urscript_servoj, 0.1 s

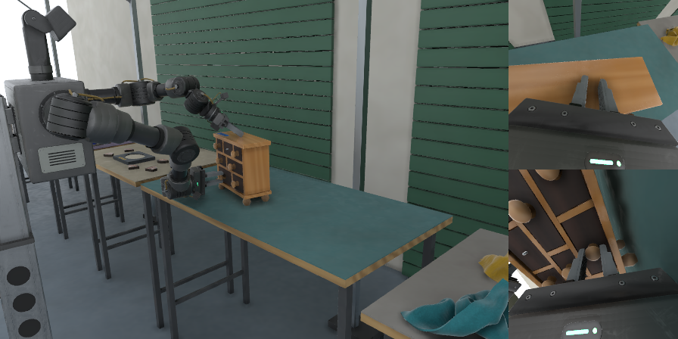R joints 71 -12 -146 68 46 -94 19, 646 25 75, 100 -9 0, 1 18 -98, 25. L joints 88 9 -80 79 -56 -36 -61, 716 -33 257, 70 -33 -63, -43 -90 0, 20. Torso joints 783. Base. Camera -131 -1437 574, 52 81 -27, 83 -55 -3
servoj([1.2422, -0.2018, -2.5486, 1.1912, 0.7983, -1.6461, 0.3332]) # right
rq_move(197) # right
servoj([1.5385, 0.1603, -1.4042, 1.3845, -0.9803, -0.6255, -1.0563]) # left
rq_move(208) # left
set_torso([0.783])
set_base([0.000, 0.000, 0.0000])

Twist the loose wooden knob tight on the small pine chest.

servoj([1.2379, -0.1993, -2.5465, 1.1780, 0.7937, -1.6355, 0.3326]) # right
rq_move(255) # right
servoj([1.5324, 0.1547, -1.4099, 1.3643, -0.9774, -0.6120, -1.0682]) # left
set_base([0.000, 0.000, -0.0003])
